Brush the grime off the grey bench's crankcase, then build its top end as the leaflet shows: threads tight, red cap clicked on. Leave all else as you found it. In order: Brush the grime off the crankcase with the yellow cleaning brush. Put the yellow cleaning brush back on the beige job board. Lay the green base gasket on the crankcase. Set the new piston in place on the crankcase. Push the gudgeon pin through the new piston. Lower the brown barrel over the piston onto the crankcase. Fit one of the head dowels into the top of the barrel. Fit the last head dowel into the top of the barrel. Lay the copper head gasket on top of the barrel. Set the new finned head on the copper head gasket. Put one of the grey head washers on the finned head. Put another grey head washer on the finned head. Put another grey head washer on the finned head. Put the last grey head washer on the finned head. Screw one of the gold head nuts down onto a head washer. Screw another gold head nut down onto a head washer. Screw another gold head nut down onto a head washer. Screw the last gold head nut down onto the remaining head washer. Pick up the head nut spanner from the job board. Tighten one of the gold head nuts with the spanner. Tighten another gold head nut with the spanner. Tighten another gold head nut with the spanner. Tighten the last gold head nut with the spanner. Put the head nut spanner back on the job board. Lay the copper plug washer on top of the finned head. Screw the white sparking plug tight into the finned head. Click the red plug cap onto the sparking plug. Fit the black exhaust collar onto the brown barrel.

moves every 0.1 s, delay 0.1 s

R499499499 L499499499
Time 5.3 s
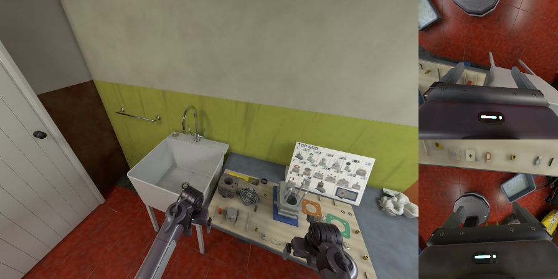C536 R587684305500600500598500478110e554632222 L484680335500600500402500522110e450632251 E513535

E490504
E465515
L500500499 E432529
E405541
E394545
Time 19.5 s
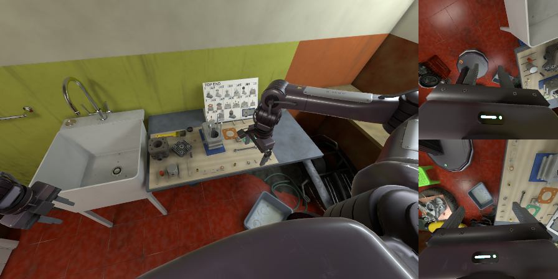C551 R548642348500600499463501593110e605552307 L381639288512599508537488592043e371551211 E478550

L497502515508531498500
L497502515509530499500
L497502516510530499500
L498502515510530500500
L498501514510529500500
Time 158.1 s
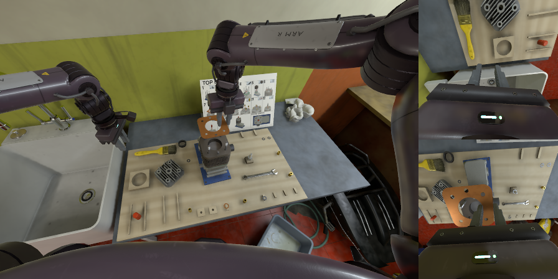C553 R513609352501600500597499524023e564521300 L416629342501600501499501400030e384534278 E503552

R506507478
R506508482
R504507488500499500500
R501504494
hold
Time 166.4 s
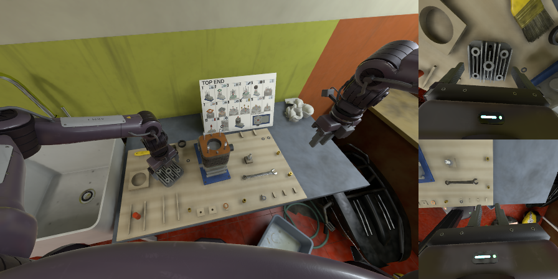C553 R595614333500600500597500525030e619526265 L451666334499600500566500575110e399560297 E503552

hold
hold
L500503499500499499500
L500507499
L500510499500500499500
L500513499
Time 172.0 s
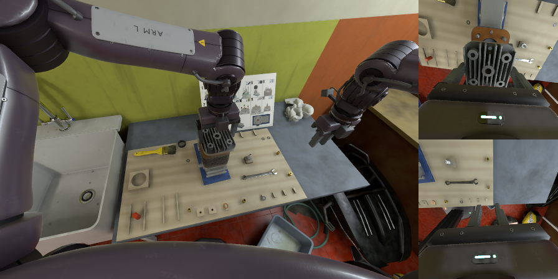C553 R595614333500600500597500525030e618526265 L505608337500600500596500526101e441515303 E503552

L495503514
L496504507
L498502502
hold
hold
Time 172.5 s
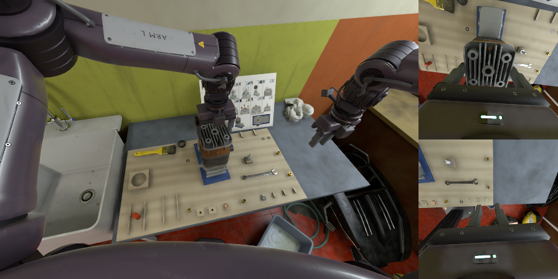C553 R595614333500600500597500525030e618526264 L504610341500600500596500526101e442517304 E503552

hold
hold
hold
L498497498
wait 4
L498497498
hold
hold
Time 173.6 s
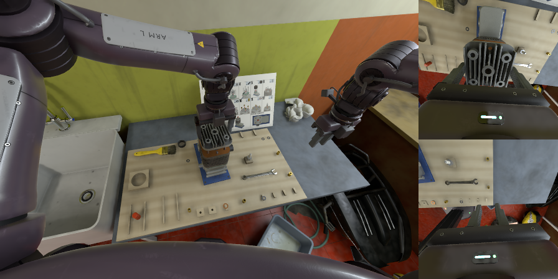C553 R595614333500600500597500525030e618526264 L504610341500600500596500526101e442517304 E503552

hold
L499498498
L499500498
L499502498
L499502499
L499502499
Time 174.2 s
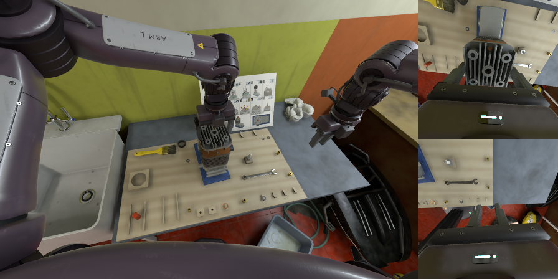C553 R595614333500600500597500525030e618526264 L504611341500600500596500526101e442517304 E503552

L498502498
L498502498
L499502499
L499503499
L499503498
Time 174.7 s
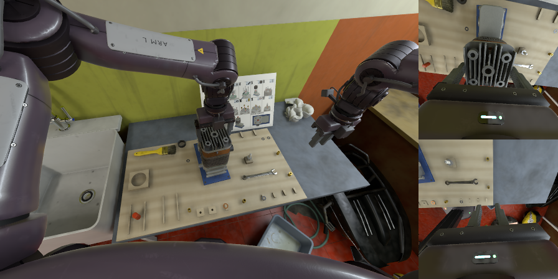C553 R595614333500600500597500525030e618526264 L504614341500600500596500526101e442519305 E503552

L498502498
L498502498
L498502499e504501500
L499502499e505501500
L499502498e504502501
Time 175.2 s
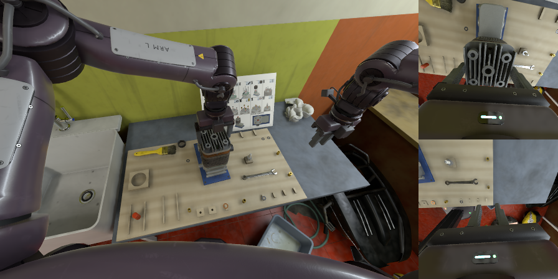C553 R595614333500600500597500525030e618526264 L504617341500600500596500526101e442520306 E503552

L499503498
L499503498
L499502499
L499502499
L499503498
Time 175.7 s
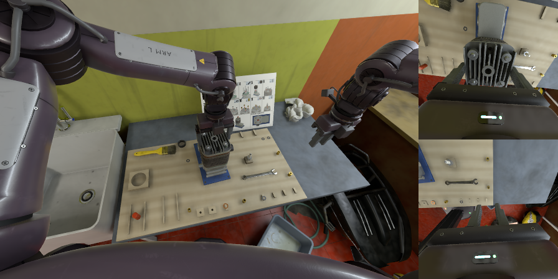C553 R595614333500600500597500525030e618526264 L504620341500600500596500526101e443521306 E503552

L499503498
L499504498
L499504498
L499504498
L499506498
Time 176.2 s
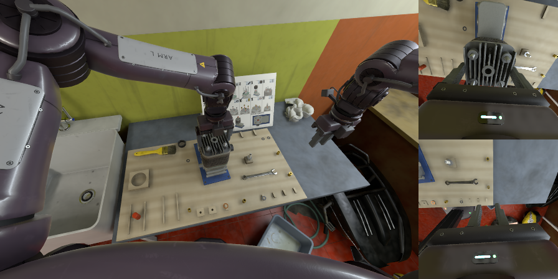C553 R595614333500600500597500525030e618526265 L504622341500600500596500526101e443522307 E503552

L499508498
L499510498
L499512498
L499513498
L499498500
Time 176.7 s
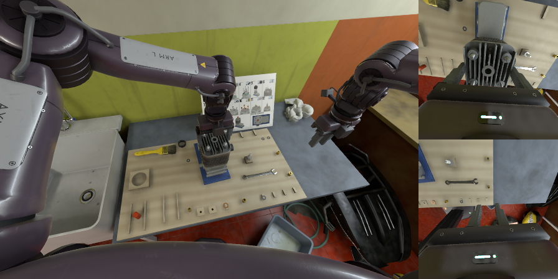C552 R595614334500600500597500525030e618526266 L504622342500600500596500526101e444523308 E503552

L499498499
hold
hold
hold
hold
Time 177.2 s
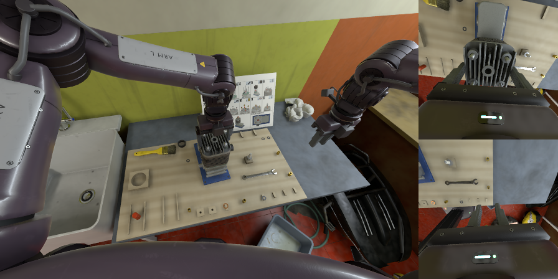C553 R595614333500600500597500525030e618526264 L504622341500600500596500526101e443522307 E503552

L499497498
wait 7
L499497498500500500510
L499499498
hold
hold
hold
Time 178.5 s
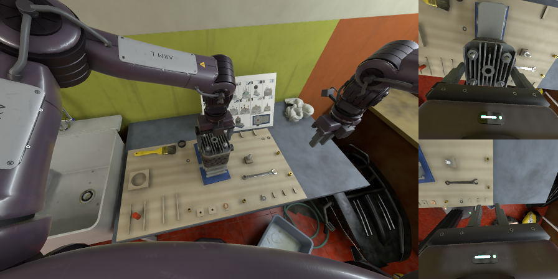C553 R595614333500600500597500525030e618526265 L504622341500600500596500526110e443522307 E503552

hold
hold
L498496499
L498491498
L498480498501501500500
L496469499501500500460
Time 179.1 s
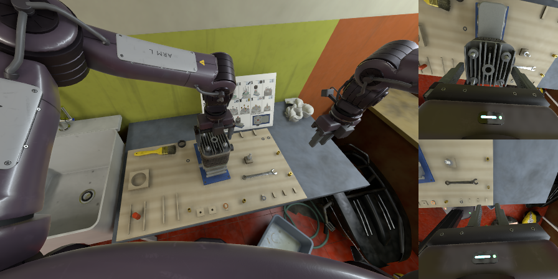C553 R595614333500600500597500525030e618526265 L504619341500600500597500526110e442520306 E503552

L484467504500494500460
L465474510500485500460
L451486514500477500500
L445499516500473500460e467504496
L451518514499472500460e473513500
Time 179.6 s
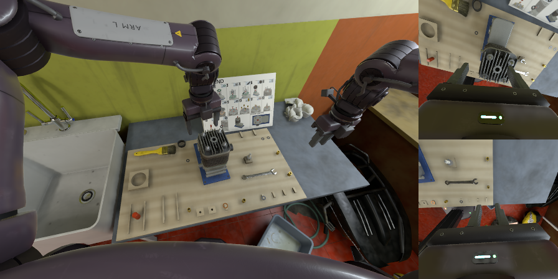C553 R594614333500600500597500525030e618526265 L491606346500600501589500545082e431516303 E503552

L464537510500474500462e482524507
L473550507500475500500e488530510
L479554505500475500500
L484557504501476501500
L491558502501476500500
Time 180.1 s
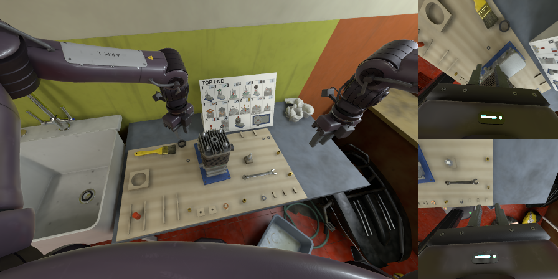C553 R595614333500600500597500525030e618526265 L472627351500600500555500583029e420528305 E503552

L497558499500476500500
L501558498501476500500e512540509
L504554497501478500500e515536507
L504547497501481500500
L503534498501486500500
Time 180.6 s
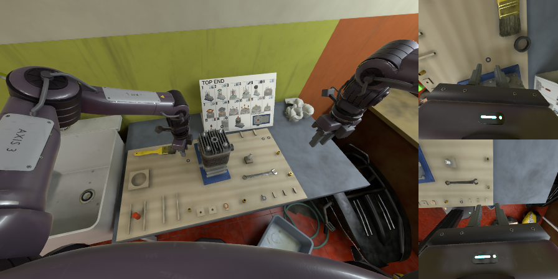C553 R595614333500600500597500525030e618526264 L471662352499600500509500600029e425553310 E503552

L502521498500491499500
L500510498500496499500
L499503498
hold
hold
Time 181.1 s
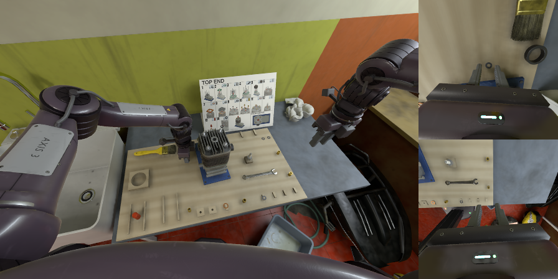C553 R595614333500600500597500525030e618526264 L472671351500600500498500600029e426557311 E503552

L500504500
L501510501501499500500
L501512500
L500511499
L499506499500500500500
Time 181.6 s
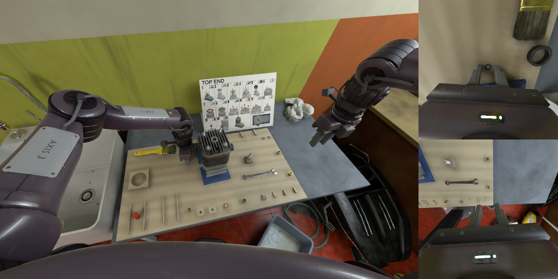C553 R595614333500600500597500525030e618526264 L473675352500600501497499600029e428560311 E503552

hold
hold
hold
L499501499500500500471
hold
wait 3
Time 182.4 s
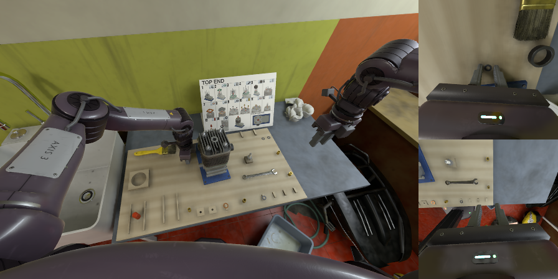C553 R595614333500600500597500525030e618526265 L473676352500600500497500600016e429561311 E503552

L498501499
hold
hold
L498496499
L498489499
L497476500
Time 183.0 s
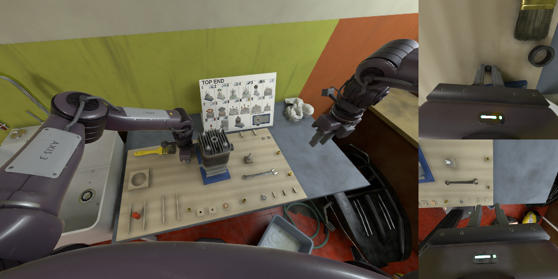C553 R595614333500600500597500525030e618525265 L472674352500600500497500600016e428560311 E503552

L495464500500501500500e492477500
L492454502500503500500e489471499
L488448502500504500500e486468496
L487445502499504500500
L490444502499504500500
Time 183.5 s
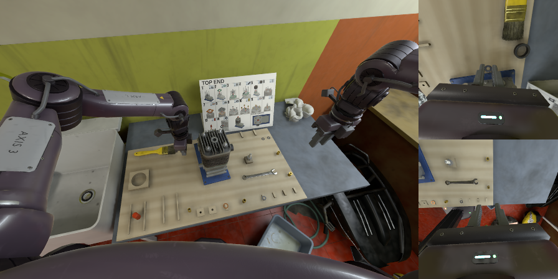C553 R595615333500600500597500525030e618526265 L468652353500600501501499600016e419544308 E503552

L498445500500505500500
L506445498500505500500
L515447495499505500500e510472496
L523449492499504500500e518468496
L530455489500504501500e525469497
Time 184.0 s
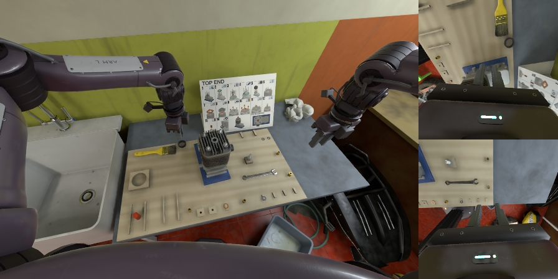C553 R595614333500600500597500525030e619526265 L471625353500600500510500600016e418531305 E503552

L536463489500505500500e530473498
L537477489500504500500e532480499
L534489490500503500500e530490501
L525496492
L514499495500501499500
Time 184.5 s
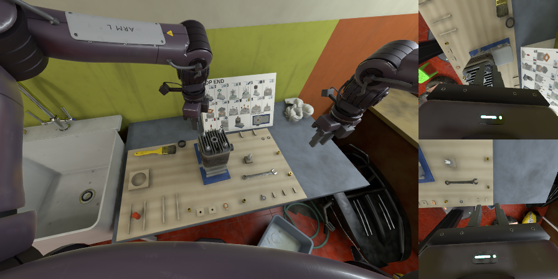C553 R595614333500600500597500525030e618526265 L489608348499600500517500599016e432518304 E503552

L505500497500501499500
hold
hold
hold
L500506499
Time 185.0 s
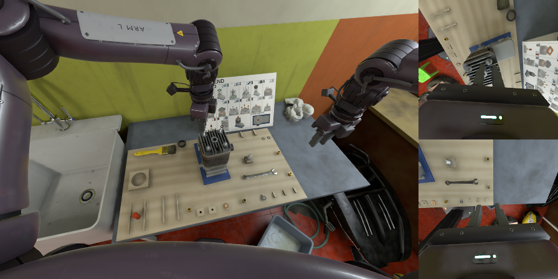C553 R595614333500600500597500525030e618526265 L494607347500600500518500598016e434518304 E503552

L500511500500499500500
L499513500
L499512500
L499507499
hold
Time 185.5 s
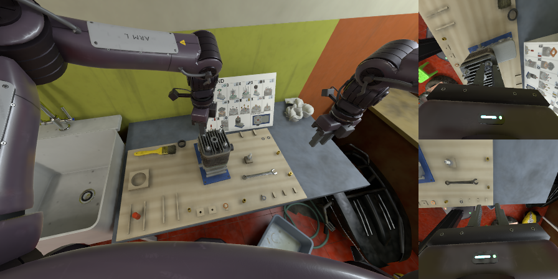C553 R595614333500600500597500525030e618526265 L494613347499600500517500598016e435521306 E503552

hold
hold
L498500498
hold
hold
